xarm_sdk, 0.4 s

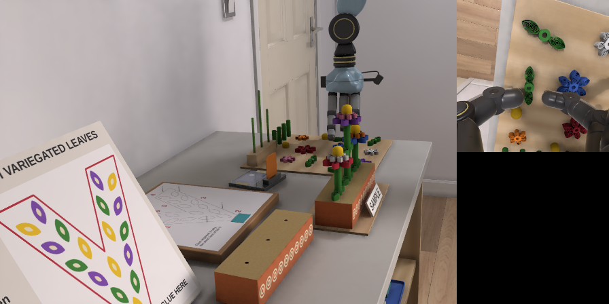R 567 -61 42, -2 5 -100, -21 98 6, 23, tips 0 -24 158, 30 122 160, 0 22 160, -30 117 163. Camera 167 1375 442, 46 -84 -29, -89 -46 -7
arm.set_servo_cartesian([567.0, -61.4, 41.8, 176.7, -0.5, -167.6])
arm.set_gripper_position(129)
arm.move_thumb(0.0, -24.5, 157.7)
arm.move_index(30.3, 121.7, 159.7)
arm.move_middle(0.0, 22.0, 160.0)
arm.move_ring(-30.3, 117.5, 163.2)

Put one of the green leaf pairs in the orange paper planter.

arm.set_servo_cartesian([566.8, -61.6, 36.1, 176.7, -0.2, -166.7])
arm.set_gripper_position(132)
arm.move_thumb(0.0, -24.5, 157.5)
arm.move_index(30.3, 125.2, 156.2)
arm.move_middle(0.0, 22.2, 160.1)
arm.move_ring(-30.3, 121.1, 159.7)
